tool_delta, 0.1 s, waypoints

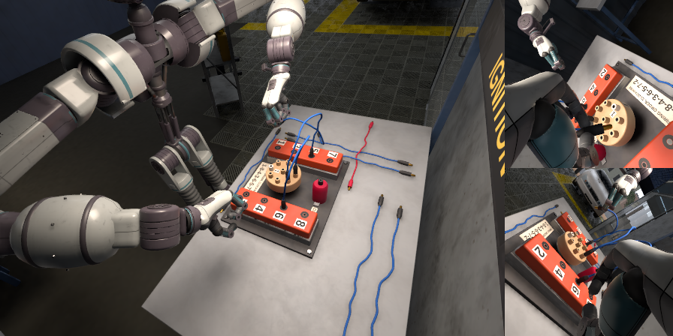R -121 618 403, 45 89 0, 45 -23 86, 6, tips 24 39 133, 26 77 135, 8 54 93. L 39 560 781, 32 92 -22, 58 -1 82, 0, tips 24 -44 133, 27 -72 135, 9 -56 78. Base. Camera 807, -10 70 70, 99 14 0

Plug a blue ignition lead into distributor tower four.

R501501499501500501499t500500500i500500500m500500500 L488477527504478506500t506470481i507528481m500501501 B499500500
